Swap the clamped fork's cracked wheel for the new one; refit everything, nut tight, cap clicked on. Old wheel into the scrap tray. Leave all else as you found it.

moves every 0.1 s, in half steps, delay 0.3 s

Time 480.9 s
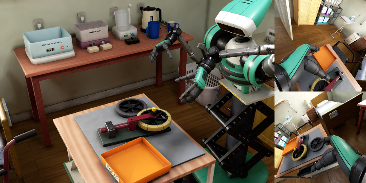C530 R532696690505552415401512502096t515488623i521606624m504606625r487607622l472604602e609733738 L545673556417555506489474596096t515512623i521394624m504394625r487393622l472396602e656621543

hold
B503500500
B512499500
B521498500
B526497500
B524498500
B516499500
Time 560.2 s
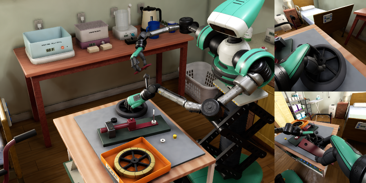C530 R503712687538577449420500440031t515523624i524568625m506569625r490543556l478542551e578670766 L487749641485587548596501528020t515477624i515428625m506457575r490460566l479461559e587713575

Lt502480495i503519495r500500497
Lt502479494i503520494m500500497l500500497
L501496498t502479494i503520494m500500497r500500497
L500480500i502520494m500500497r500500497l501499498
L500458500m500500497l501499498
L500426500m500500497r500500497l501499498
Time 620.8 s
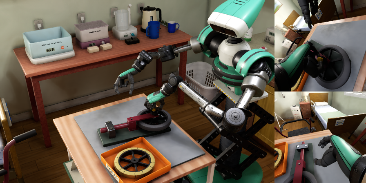C530 R480710614494582443400500510050t515514625i524579625m506579626r490540566l478539559e541698713 L517730599498600500599502487005t518467606i518440607m506455563r490457556l478458551e605706543

hold
L499526502
L500514500
L502502501
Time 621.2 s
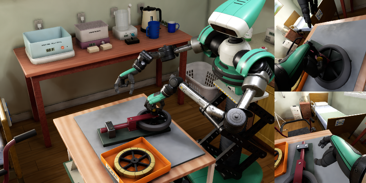C530 R480710614494582443400499510050t515514625i524579625m506579626r490540566l478539559e541698713 L517731599497600500599503488005t518467605i518439606m506455562r490457556l478458551e606707543

L502494501
L501494503
hold
L502496501
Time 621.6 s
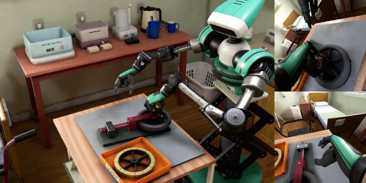C530 R479711614494582443400500510050t515514625i524579625m506579626r490540566l478539559e541698713 L517731599499600500599501487005t518467605i518439607m506455562r490457556l478458551e605707543

hold
Lt502483490i504517490
Lt500494497i501506497
Lt500501500i500499500
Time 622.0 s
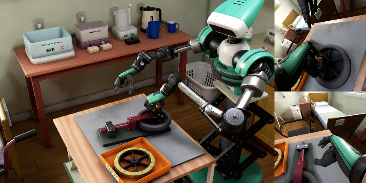C530 R479711614494582443400500510050t515514625i524579625m506579626r490540566l478539559e541698713 L517730599499600500599501487005t518467606i518440608m506455562r490457556l478458551e605706543

Lt500502500
Lt500503501i500498500
Lt500503500i500498500
Lt500506501i499494499m500501502r500501501l500501501
Lt499504500i499494499m500501505r500501502
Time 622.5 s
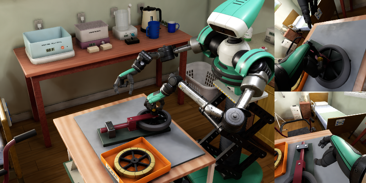C530 R479711614494582443400500510050t515514625i524579625m506579626r490540566l478539559e541698713 L517730599499600500599501487008t518469607i518438608m506455562r490457556l478458551e605706543

Li499496499m500501506r500502506l501502505
Lt499501499i500499500m500500506r500501504l500501504
L500496500m500500506l501502504
L500480500m500501505r500502503l500501505
L500462500m500501504r500502503
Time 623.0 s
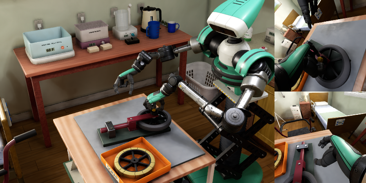C530 R479711614494582443400500510050t515514625i524579625m506579626r490540566l478539559e541698713 L518730599499600500599501487015t517474607i517432607m506456567r490459558l478459552e605706543

L502450497r500501503
L505448492503496499500t500503500i500497500r500500502
L509456479509486501500t499508501i499492500e505484484
L513468473514476504500t498511502i498489501r500499501
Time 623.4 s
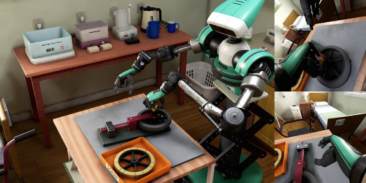C530 R479711614494582443400500510050t515514625i524579625m506579626r490540566l478539559e541698713 L517726599499600500599501488015t517475606i517432608m506457573r490461563l479461559e604705543

L516478465517470507500t499508502r500499501
L518482462519468508500i499496501
L517484459518468505500
L516482460518468505500
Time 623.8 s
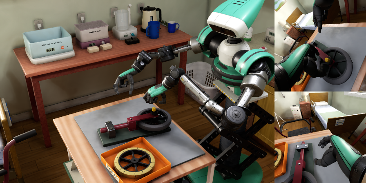C530 R479711614494582443400500510050t515514625i524579625m506579626r490540566l478539559e541698713 L519717595497600505600503497026t516482607i516425608m506457574r490461565l478461560e605702540

L518484462518468505500
L518484462517468507500
L519484460517468507500
L518484462517468507500
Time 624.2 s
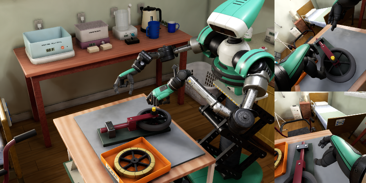C530 R479711614494582443400500510050t515514625i524579625m506579626r490540566l478539559e541698713 L522713588490598517598506520032t516485608i516421609m506457574r490460566l478461560e612703536

L518484462520468506500
L518484462520468506500
L518484462517468507500
L519484464516470505500
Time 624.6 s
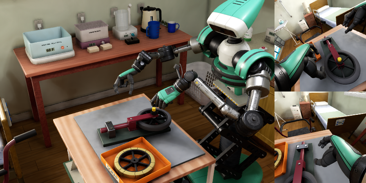C530 R479711614494582443400500510050t515514625i524579625m506579626r490540566l478539559e541698713 L525710580481595526590507542032t516485608i516421609m506457574r490460566l478461560e620704533

L518486466516472505500e531492489
L514488471514476504500e525490490
L507492483508486503500
L503498495503494499500
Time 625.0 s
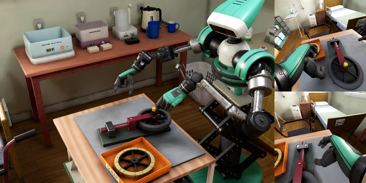C530 R479711614494582443400500510050t515514625i524579625m506579626r490540566l478539559e541698713 L529707572470589533578504562032t516485608i516421609m506457574r490460566l478461560e627704531

hold
L500498500500500500500
L500498500
hold
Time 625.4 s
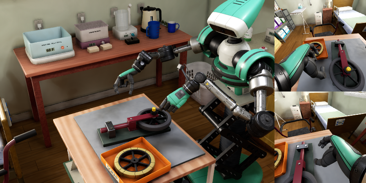C530 R479711614494582443400500510050t515514625i524579625m506579626r490540566l478539559e541698713 L530705568464587535570501571032t516485608i516421609m506457574r490460566l478461560e631703530

hold
hold
hold
hold
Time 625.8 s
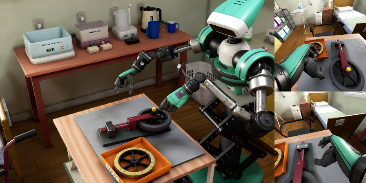C530 R479711614494582443400500510050t515514625i524579625m506579626r490540566l478539559e541698713 L530705568464586535570500571032t516485608i516421609m506457574r490460566l478461560e631703530

hold
hold
hold
hold
